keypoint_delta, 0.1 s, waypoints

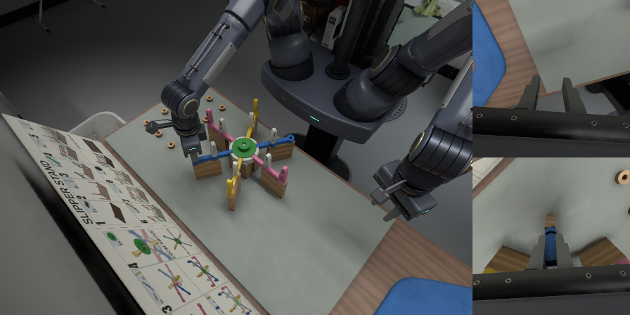R -137 678 469, -1 100 0, -25 0 97, 12. L 328 608 266, 0 100 0, -37 0 93, 32. Base. Camera 817, -2 83 56, 100 2 0

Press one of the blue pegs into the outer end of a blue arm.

R500511500497500511502500488 L499500500501500500500500499 B500500500
